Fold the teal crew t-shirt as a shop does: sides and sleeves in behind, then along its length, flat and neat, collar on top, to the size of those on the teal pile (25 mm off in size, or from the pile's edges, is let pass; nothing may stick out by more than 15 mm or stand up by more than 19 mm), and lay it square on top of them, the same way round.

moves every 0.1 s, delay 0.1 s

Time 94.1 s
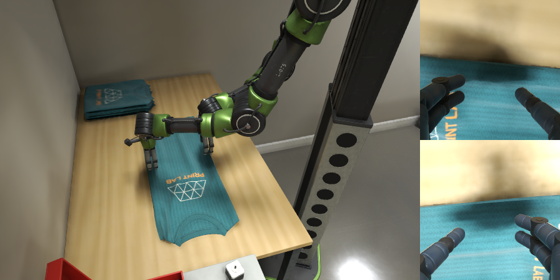C539 R497700493500600500530500405063t500459645i512539647m488539647e568626528 L444700469500600500470499595062t500541646i512461647m488461646e532623440

hold
hold
R502500500 L502500501
R502501498 L501501502
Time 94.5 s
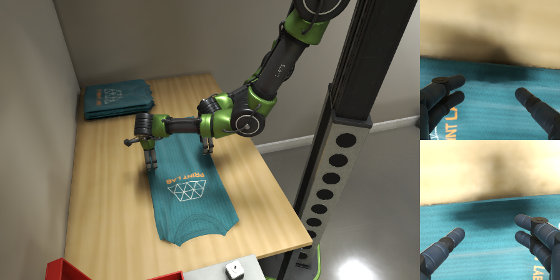C539 R497700492500600500530500405063t500459645i512539647m488539647e568626528 L443700469500600501470499595062t500541646i512461647m488461646e532623440

R503504496 L502504502
R504506494 L502506503
R506508492 L503509504
R506510492 L504511504
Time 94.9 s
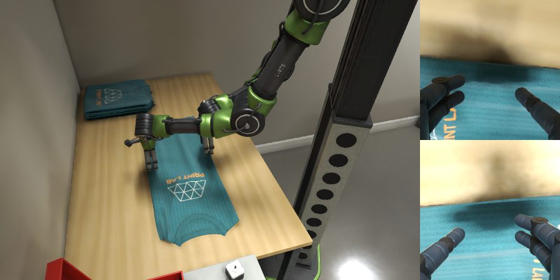C539 R497702491500600500530500405063t500459645i512539647m488539647e568625528 L444702470500600501470499595062t500541646i512461647m488461646e532623440

R506512493 L504512504
R504513495 L503513503499500500500
R503513497 L501513502
R502514499 L501513501
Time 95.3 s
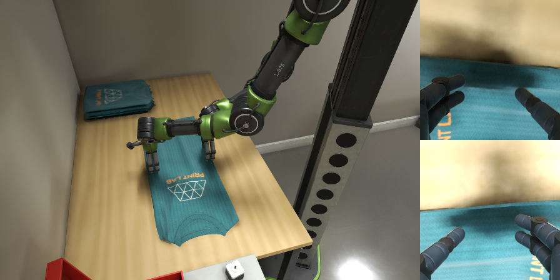C539 R499707488500600500530500405063t500459645i512539647m488539647e567625525 L445707471500600500470500595062t500541646i512461647m488461646e531623441

R501513500 L501512500
R501511500 L502510500
R501508500 L501506500
R501505500 L501504500
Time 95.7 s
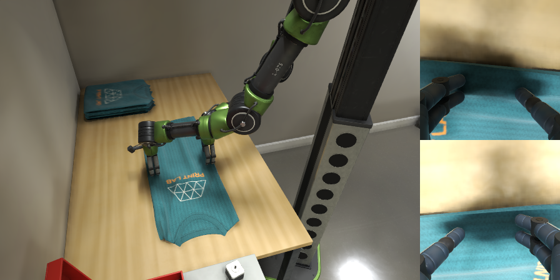C539 R499711488500600500530500405063t500459645i512539647m488539647e565624524 L445711471500600500470500595062t500541646i512461647m488461646e529622441

hold
hold
Lt500499500
hold
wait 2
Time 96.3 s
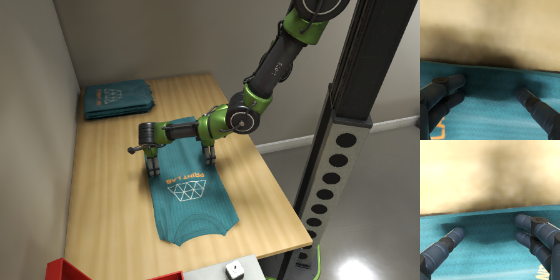C539 R499712488500600500530500405063t500459645i512539647m488539647e565624524 L444712471500600500470500595062t500540646i512461647m488461646e529622441

hold
R501500501
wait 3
R501501501 L501500501
R501503501 L501503501
R501505501 L501505501
R501506500 L501506500
R501505500 L501505500
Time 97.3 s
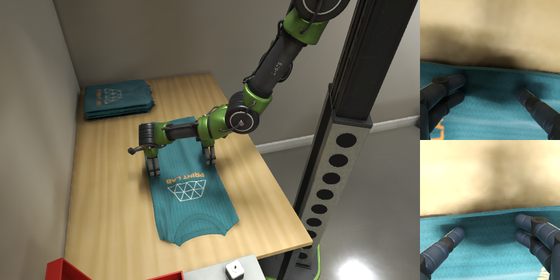C539 R499714488500600500530500405063t500459645i512539647m488539647e565624524 L444713471500600500470500595062t500540646i512461647m488461646e528622441

R501504500 L502504500
hold
Lm500500501
hold
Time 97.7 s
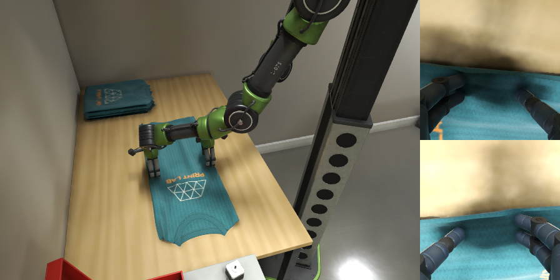C539 R499714488500600500530500405062t500459645i512539647m488539647e564624523 L445714471500600500470500595062t500540646i512461646m488461646e527621441

R501502501 Lm500501501
hold
Rt500501501m500501500 Lt500501500
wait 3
Li500500501
hold
Lm500500499
Rt500501499
Li500499500
Lt500500499
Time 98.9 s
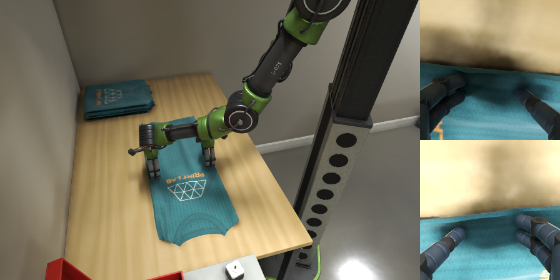C539 R499715488500600500530500405062t500460645i512539647m488539646e564624523 L444714471500600499470500595062t500540646i512461647m488461646e527621441

L501502500
Rm500501501 Lm500500501
hold
Lt500500501m500501501
Rt500505500i500495500m500495500 Lt500495501i500505500m500505500
hold
Ri500495500m500495500 Lt500495500m500505500
Rt500505500i500495500m500495500 Lt500495500i500505500m500505500
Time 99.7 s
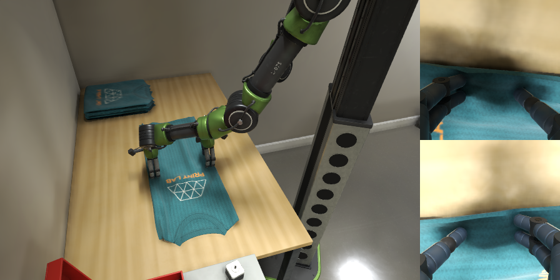C539 R499715488500600500530500405056t500464645i512536646m488537647e564624523 L444714471500600499470501595057t500537645i512463647m488463646e527621441

Ri500495500m500495500 Lt500495500i500505500m500505500
Rt500505500i500495500m500495500 L502502501t500495500i500505500m500505500
Rt500505500i500495500m500495500 Lt500495500i500505500m500505500
Ri500495500m500495500 Lt500495500i500505500m500505500
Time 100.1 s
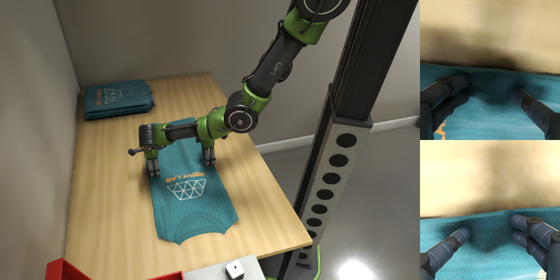C539 R499715488500600500530500405049t500467645i512533646m488534647e564624523 L444714471500600499470500595050t500534645i512466647m488466646e527621441

Rt500505500i500495500m500495500 Lt500495500i500505500m500505500
Rt500505500i500495500m500495500 Lt500495500i500505500m500505500
Ri500495500m500495500 Lt500495500i500505500m500505500
Rt500504500i500495500m500495500 Lt500495500i500505500m500505500
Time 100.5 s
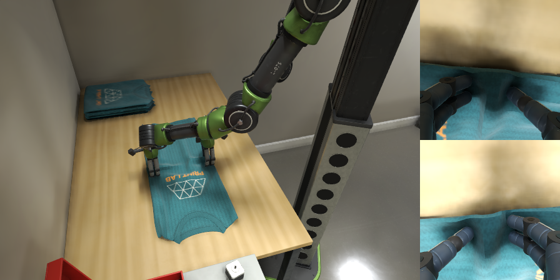C539 R499715488500600500530500405039t500472645i512528646m488529647e564624523 L444714471500600500470500595040t500528646i512470647m488471647e527621441

Rt500505500i500495500m500495500 Lt500495500i500505500m500505500
Ri500495500m500495500 Lt500495500i500505500m500505500
Rt500505500i500495500m500495500 Lt500495500i500505500m500505500
Rt500505500i500495500m500495500 Lt500495500i500505500m500505500
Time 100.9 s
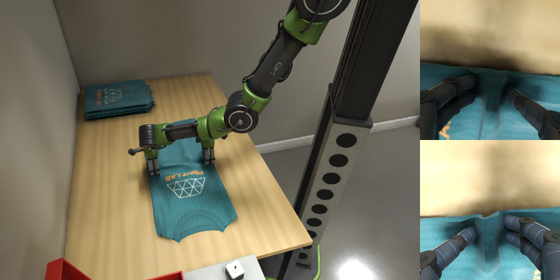C539 R499715488499600500530500405031t500476645i512524646m488525647e564624523 L444714471500600500470500595031t500524646i512475646m488475647e527621441

Ri500495500m500495500 Lt500495500i500505500m500505500
Rt500505500i500495500m500495500 Lt500495500i500505500m500505500
Rt500505500i500495500m500495500 Lt500494500i500505500m500505500
Rt500505500i500495500m500495500 L502502500t500494500i500505500m500505500
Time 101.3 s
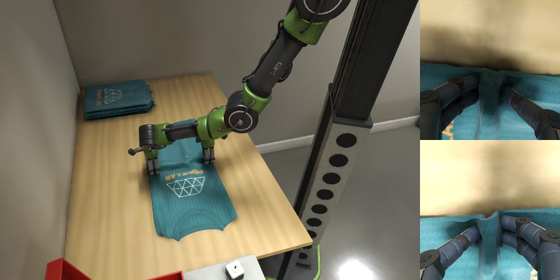C539 R499714488499600500530500405022t500481645i512519647m488520647e564624523 L444714471500600500470500595023t500520646i512479647m488479647e527621441

Rt500505500i500495500m500495500 Lt500494500i500505500m500505500
Rt500505500i500495500m500495500 Lt500493500i500505500m500506500
Rt500505500i500495500m500494500 Lt500499499i500506500m500506500
R502502501t500506500i500494500m500494500 Li500506500m500506500
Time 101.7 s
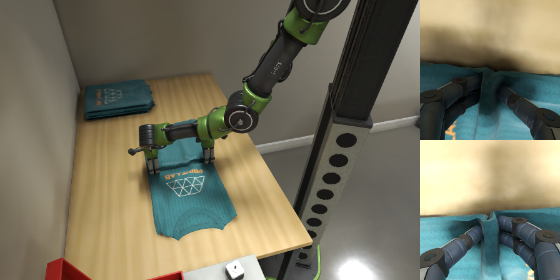C539 R499714488499600500530500405014t500485646i512516647m488517647e564624523 L444714471499600500470500595016t500516647i512483647m488482647e527621441

Rt500501500i500494500m500494500 L502502499i500507499m500507499
R502502501i500493499m500493499 Li500507499m500507499
Rt500500499i500492499m500492499 Li500507499m500507499
Ri500492499m500492499 L501502501i500507500m500506500
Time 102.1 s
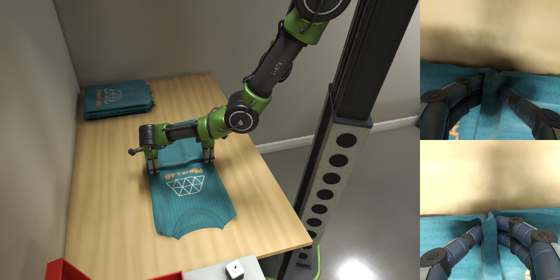C539 R499714488499600500530500405010t500485646i512512648m488513648e564624523 L445714471500600500470500595013t500518646i512487647m488487647e527621441

Ri500493499m500493499 Lm500506500
Ri500493499m500493499 Li500507499m500506499
Ri500493499m500493499 Lt500499500i500503499m500507499
Ri500493499m500493499 Lm500507499
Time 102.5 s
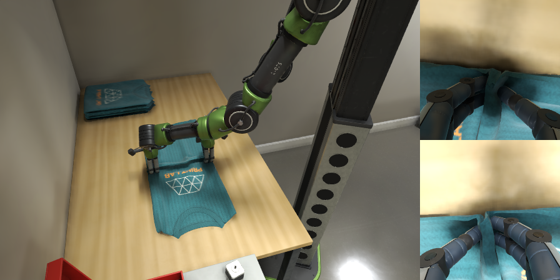C539 R499714488499600500530500405007t500484646i512507648m488508648e564624523 L444714471500600500470500595009t500518646i512491648m488492647e527621441

R501502502t500508497i500493497m500493497
Rt500522490i500483491m500483491 Lt500493497i500507497m500506497
Rt500533481i500475485m500475485 Lt500480491i500516493m500515492
Rt500535479i500474484m500473484 L502501501t500469483i500525487m500524486
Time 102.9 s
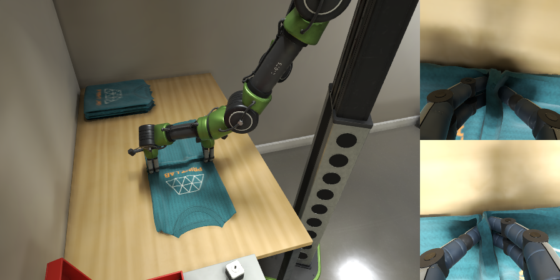C539 R499714488499600500530500405003t500484645i512504647m488505647e564624523 L444714471500600500470500595006t500517645i512493647m488494647e527621441

L502501501t500467481i500526485m500526485
Lm500525485
Lt500469482
R502502501 L501502500
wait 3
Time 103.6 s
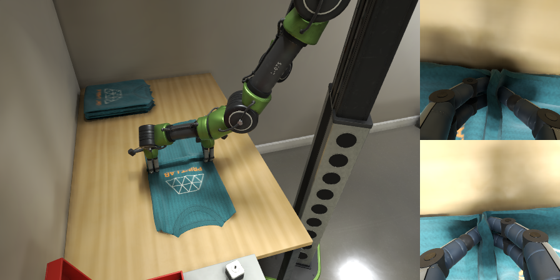C539 R499715488499600500530500405002t500485645i512504646m488505647e564624523 L444714471500600500470500595003t500515644i512495646m488496646e527621441

hold
hold
hold
R502503501
hold
R502502501
hold
hold
hold
L502502500
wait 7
R502501501 L501501501
R502499500499500499500 L501499501
R502496500 L502495500
R501491501499500499500 L502491500
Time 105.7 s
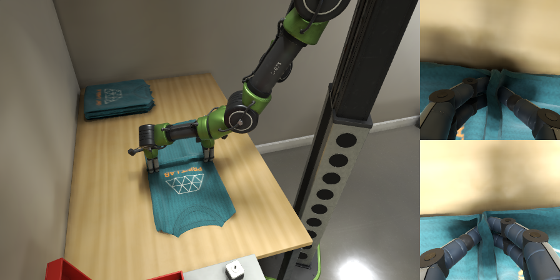C539 R499714488500600500530500405002t500485645i512504646m488505647e564624523 L444714471500600500470500595003t500515644i512495646m488496646e527621441

R501486501498500499500 L501485500
R501481500 L501481500
R501478500498500499500 L501477500
R501476501498500499500 L501476500501499499500
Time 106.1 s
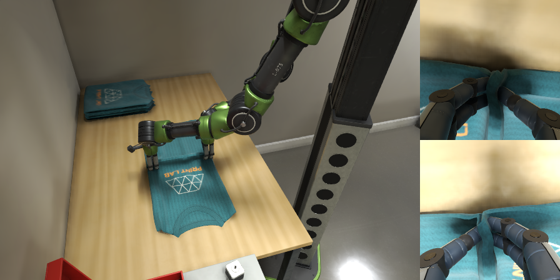C539 R499708488501600497530497405002t500485645i512504646m488505647e567625526 L444708471500600500470500595003t500515644i512495646m488496646e531623441

R501475501497499499500 L501475501
R500475501497498499500 L500475501
R500475501497498499500 L501475501
R501476501497497499500 L501475500
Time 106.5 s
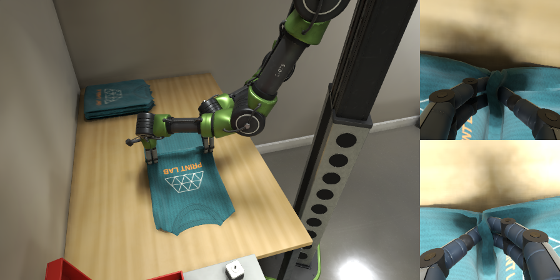C539 R499701488502600494531494405002t500485645i512504646m488505647e569626528 L444700471501600501469500595003t500515644i512495646m488496646e532623440

R501475500497497500500 L501475500
R501475500497496500500 L501475500
R501477501498497500500 L501476501
R501479501498497499500 L501478501
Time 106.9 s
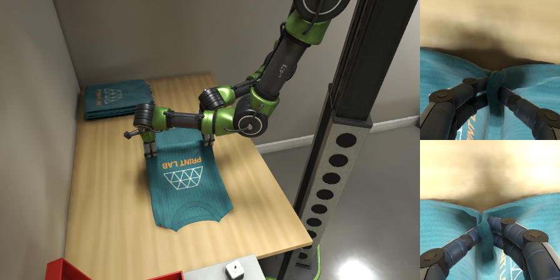C539 R499691488503599490535490407002t500485645i512504646m488505647e571626531 L445691471500600501469500595003t500515644i512495646m488496646e535624440

R501482501 L501482501
R501485501498498499500 L501485500
R501489501 L501489500
R501493500499499500500 L501492500
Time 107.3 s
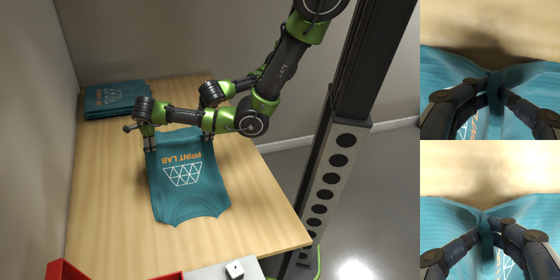C539 R499686488504599489537488408002t500485645i512504646m488505647e572627531 L444686471501600501469500595003t500515644i512495646m488496646e535624440

R501496500
hold
hold
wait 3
R501498500 L501498500
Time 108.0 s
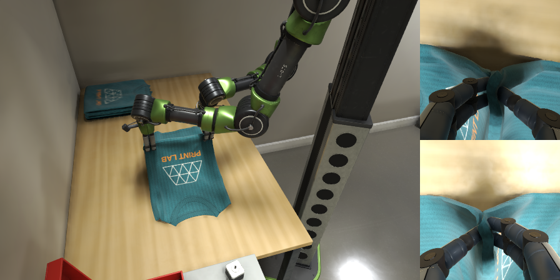C539 R499685488505599488538487408002t500485645i512504646m488505647e572627531 L444684471501600501469500595003t500515644i512495646m488496646e535624440

R501497500500499500500 L501497500
R501494500 L501494501
R501492500500498501500 L502491501
R502488501500498501500 L502488501500501501500
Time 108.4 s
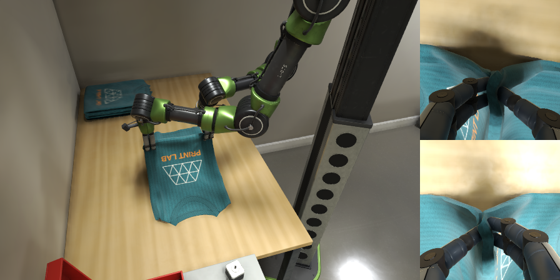C539 R499683488505599488539487409002t500485645i512504646m488505647e572627531 L444683471501600501469500595003t500515644i512495646m488496646e535624440

R502485501500497501500 L502485500
R502482501500497501500 L501482500
R501481500500496501500 L501481500499500500500
R501481500500496501500 L501480501
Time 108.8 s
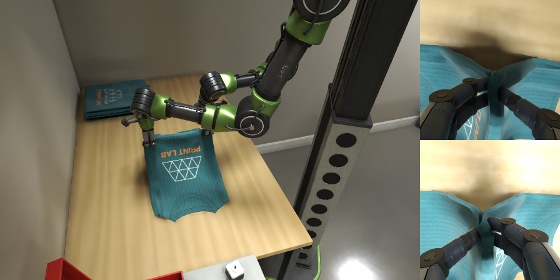C539 R499678488504599488542488410002t500485645i512504646m488505647e572627532 L445678471500600500470499595003t500515644i512495646m488496646e536624440

R501480500500496501500 L501480501
R501480501500495501500 L501480500
R501480501500494501500 L501479500500499500500
R502480501501494501500 L502479499
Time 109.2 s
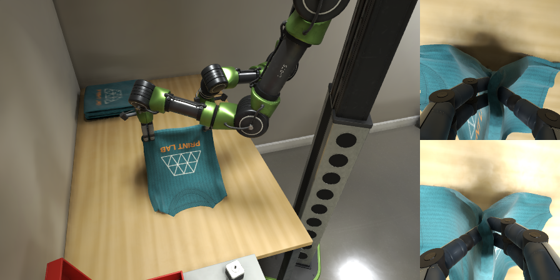C539 R499670488503599488548488413002t500485645i512504646m488505647e573627532 L444671471500600500470500595003t500515644i512495646m488496646e535624440

R502480501501493502500 L502479499500498500500
R501480502501493502500 L502480498500498500500
R501480502501493502500 L502480498500498500500
R501480503501493502500 L502479498500498500500
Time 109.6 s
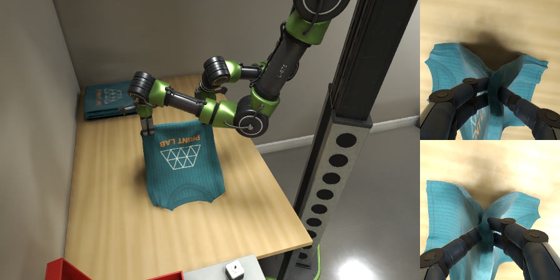C539 R499664488502599490554490417002t500485645i512504646m488505647e573627532 L445664470500600500468500595003t500515644i512495646m488496646e535624440

R500480503501493503500 L502479498500498500500
R500480503501492503500 L502480498500498500500
R500480503501492502500 L502480498500497500500
R500480504502493502500 L502480499500497500500
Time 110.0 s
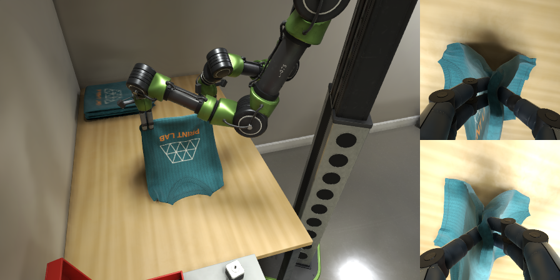C539 R499657489500600491562493422002t500485645i512504646m488505647e574627532 L445657469500600500466500594003t500515644i512495646m488496646e534624440

R500480504502494502500 L501480500500497500500
R499480505502495501500 L500480501500497500500
R498481507502495501500 L500480501500497500500
R496481509502495501500 L500481501500496500500
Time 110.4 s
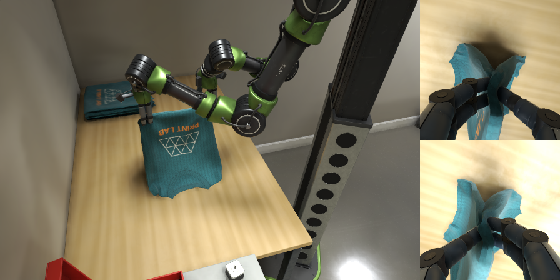C539 R498651491499600493567496426002t500485645i512504646m488505647e573627532 L445651469500600500462500592003t500515644i512495646m488496646e533624440

R496481510502495501500 L500481502500496500500
R495481510502495501500 L500481502500496500500
R495481511502495501500 L499480502500496500500
R494481511502495501500 L499480501500496500500
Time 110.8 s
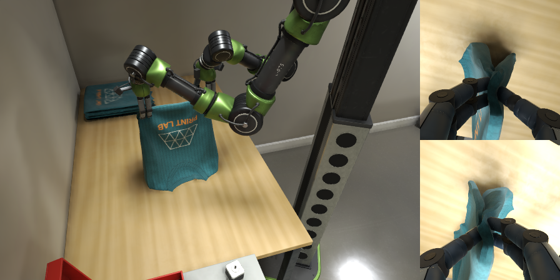C539 R496644494498600496572498430002t500485645i512504646m488505647e571627531 L444644470500600500458500591003t500515644i512495646m488496646e531623441

R494481511502495501500 L499481501500496500500
R494481511502496501500 L500481501500496500500
R494481511502496501500 L500481500500496500500
R494480510501496501500 L501480500500495500500
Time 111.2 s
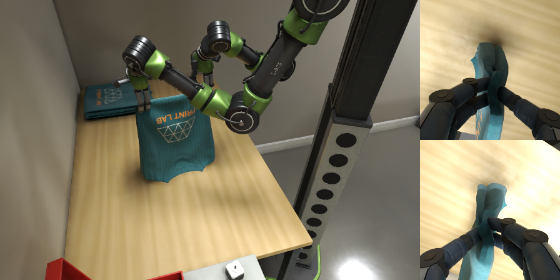C539 R493637499497600498576501435002t500485645i512504646m488505647e569626530 L444637470500600500453500588002t500515644i512495646m488496646e528622441

R494480510501496500500 L501480499500494500500
R493480510 L501480498500493500500
R492481510501497500500 L502481497500493500500
R491481510500497500500 L502480496500494500500
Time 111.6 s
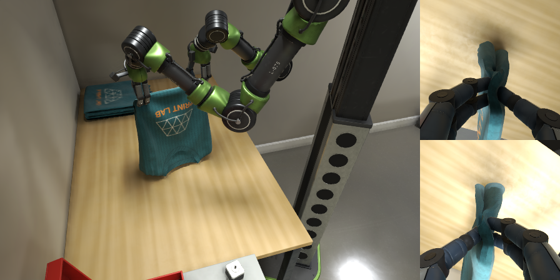C539 R490630502497600499578501438002t500485645i512504646m488505647e565625529 L444630469500600500446500584002t500515644i512495646m488496646e525621442

R491481509500497500500 L503481496500494500500
R492481509500497499500 L503481495500494500500
R492482508 L503483495499494500500
R494485507501498500500 L503485496499495500500
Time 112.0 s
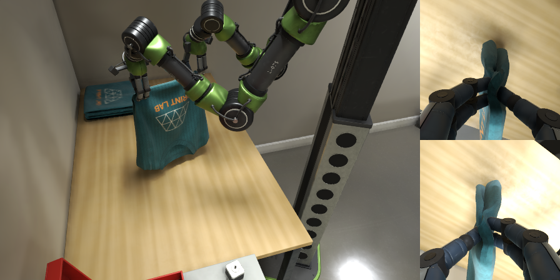C539 R486624505498600498581500441002t500485645i512504646m488505647e559623528 L444624467500600500440500580002t500515644i512495646m488496646e523620442

R495488506501498500500 L502487497500496500500
R497492505 L502491498
R499494503500499500500 L502494499500498500500
R500497502
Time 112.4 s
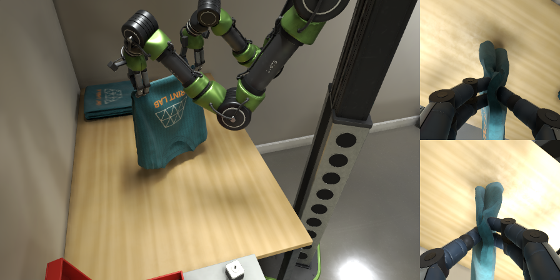C539 R485621507499600499581501442002t500485645i512504646m488505647e557622527 L444621466500600500437500578002t500515644i512495646m488496646e522619442

hold
hold
hold
hold
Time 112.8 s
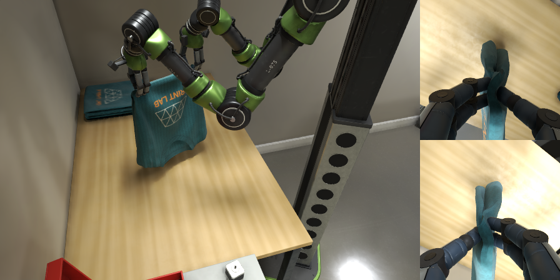C539 R484620507499600499582501442002t500485645i512504646m488505647e556622527 L444620466500600500437500577002t500515644i512495646m488496646e522619442

hold
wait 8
R501499502 L503499502
R501499504500499500500 L504498504
R502499509500498500500 L505498506
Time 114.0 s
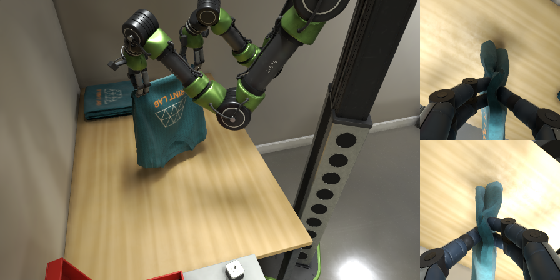C539 R484620507499600499582500442002t500485645i512504646m488505647e557622527 L445620467500600500437500577002t500515644i512495646m488496646e522619442

R502499514 L507499509500501501500
R503499520500497500500 L510499513
R503499525500497500500 L513499516
R503499529500496500500 L515498518
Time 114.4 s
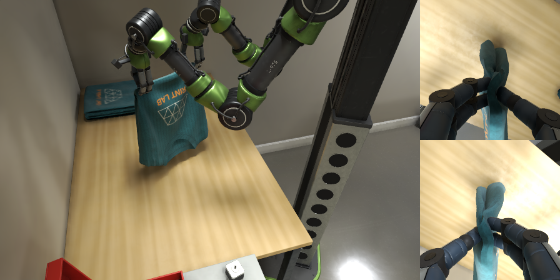C539 R485620513499600499583500445002t500485645i512504646m488505647e558623530 L447620470499600500437500578002t500515644i512495646m488496646e524620443

R504499530501496500500 L517498519501501500500
R504499530501496500500 L518499520
R505499530501496500500 L519499519
R506499529501496500500 L520499519501501501500
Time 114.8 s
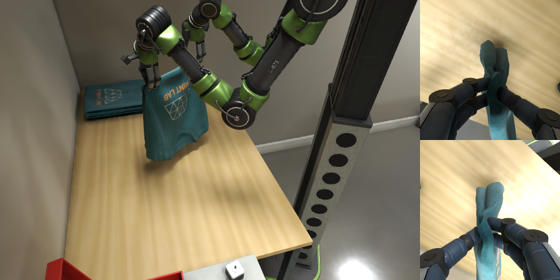C539 R485620524499600499586500449002t500485645i512504646m488505647e560624534 L453620477499600500438499579002t500515644i512495646m488496646e527621445

R506499528501496500500 L521499519
R507499527501496500500 L522499518
R508500526500496500500 L522499517500501500500
R509499525500496500500 L522499517500501500500
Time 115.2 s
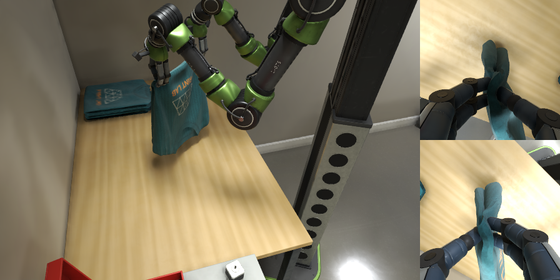C539 R487620532500600500588500452002t500485645i512504646m488505647e562625537 L459620483498600501439498579002t500515644i512495646m488496646e531622447

R509500525 L523499517500502501500
R510499524501498500500 L524499517
R510499524500498500500 L524499517500502501500
R511499523500498500500 L525500516
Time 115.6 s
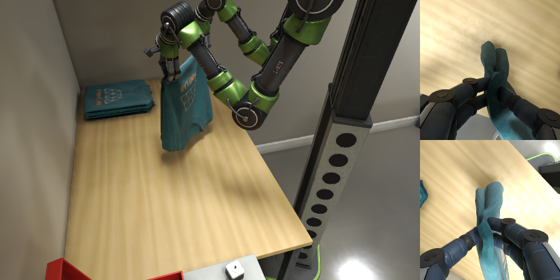C539 R490620542500600500590500456002t500485645i512504646m488505647e566626541 L468620490497600501441498580002t500515644i512495646m488496646e537624448

R511500523500497500500 L526499516500502501500
R512500522 L526499516
R512499521501498500500 L527499517501502501500
R513499520501498500500 L528500517
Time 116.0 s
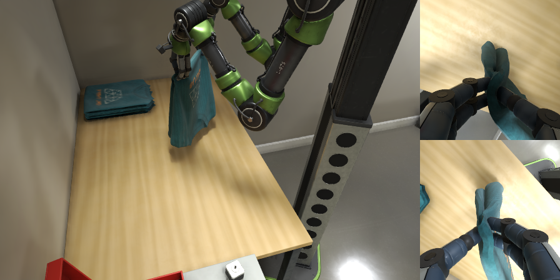C539 R493620550500600499591500458002t500485645i512504646m488505647e569627543 L476620495496600501442497582002t500515644i512495646m488496646e540625448

R513499520 L528499516500502501500
R513499519500498500500 L527500514500502501500
R513499517500498500500 L525499513
R511499513500498500500 L522499511
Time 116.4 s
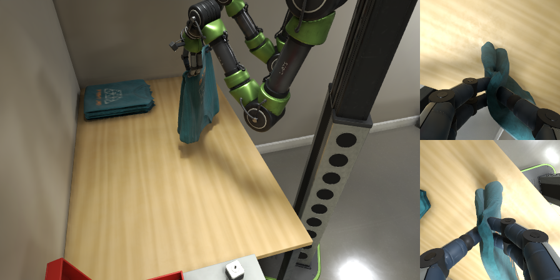C539 R498620557500600500592500460002t500485645i512504646m488505647e572627544 L485620501495600501444496583002t500515644i512495646m488496646e545626449

R510499510 L518499508500501500500
R507500506 L513499505
R505500504501499500500 L509500503
L505500501
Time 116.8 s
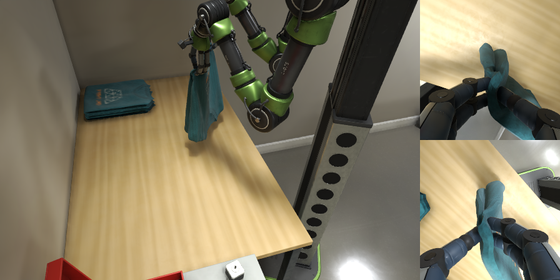C539 R501620561500600500592500461002t500485645i512504646m488505647e575628545 L491620504495600501445496583002t500515644i512495646m488496646e549627448

hold
L502499500
hold
hold
